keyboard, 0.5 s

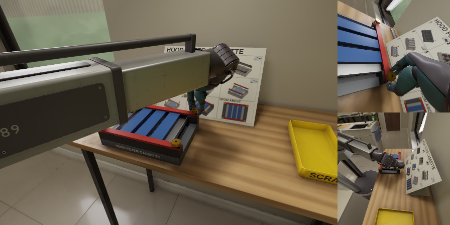R 80 340 599, 1 100 0, -43 1 90, 27, tips 14 27 122, 23 69 124, 6 68 123, -8 28 65, -17 31 57. Base. Camera 425, -3 50 86, 100 6 0

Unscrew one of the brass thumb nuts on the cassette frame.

> r1 s2 e57 z6 thumb 1 1 0 index 1 -1 0 ring -1 2 7 little 0 0 9
